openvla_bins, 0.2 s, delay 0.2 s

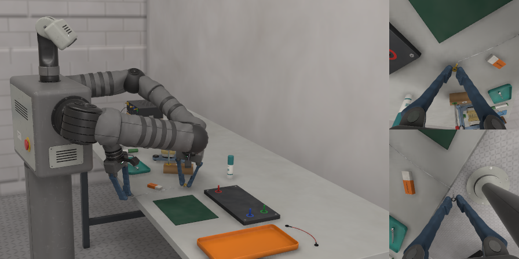R -260 244 1888, 16 90 40, -38 43 -82, 12. L -33 205 1968, -11 83 54, -96 -23 15, 11. Camera 1585, 3 -97 -26

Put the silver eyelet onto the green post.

131 119 124 128 125 127 0 129 121 127 127 127 127 0
